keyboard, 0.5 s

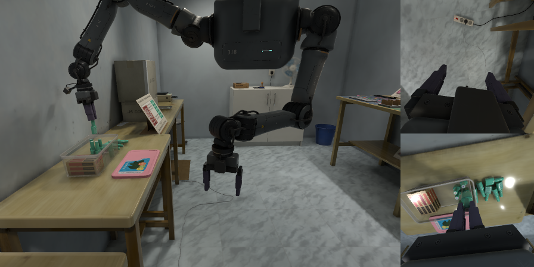R -501 225 1016, 10 99 1, -3 -1 100, 14. L 67 394 665, 0 100 0, -95 0 31, 94. Base. Camera 408, 0 29 96, 100 1 0

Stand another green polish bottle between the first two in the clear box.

R> d1 f45 s5 l1 x1
